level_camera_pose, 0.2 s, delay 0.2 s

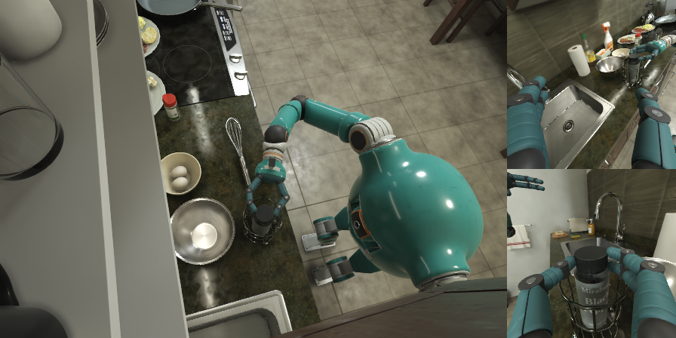R 69 827 234, -16 2 -99, -99 -1 16, 44, tips 0 -30 145, 12 29 146, -12 31 146. L 258 670 -91, -86 32 39, 49 32 82, 126, tips 0 75 145, 12 -74 147, -12 -74 147. Camera 1011, 4 92 40, 100 -4 0
R517707308484502401401499516044t500500500i500500500m500500500 L565668227414532539549532582126t500500500i500500500m500500500

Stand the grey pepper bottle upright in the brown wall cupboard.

R518701308484502401401498516029t500516495i500487497m500488497 L566662228413531539548532581126
